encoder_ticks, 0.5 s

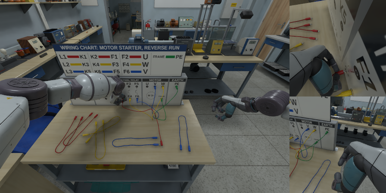R joints 88 82 -88 112 -105 34 -132, 641 -392 1018, 3 42 -91, 100 -8 0, 12, tips 24 35 133, 26 81 135, 8 54 93. L joints 97 26 -108 61 77 -61 150, 920 177 870, 38 -47 -79, 8 -84 54, 0, tips 22 -43 133, 28 -68 136, 9 -56 79. Torso joints 531. Base. Head 0 38. Camera 161 0 1520, 79 0 -62, 0 -100 0
3045,2985,1050,3320,858,2433,541,12,24,35,133,26,81,135,8,54,93,3149,2342,820,2747,2919,1357,3758,0,22,-43,133,28,-68,136,9,-56,79,531,0,0,2048,2047,2480

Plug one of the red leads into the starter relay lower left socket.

3045,2985,1050,3320,857,2433,542,13,24,35,133,26,81,135,8,54,93,3152,2340,819,2745,2905,1359,3775,0,27,-65,122,32,-46,120,9,-56,78,531,0,0,2048,2047,2480
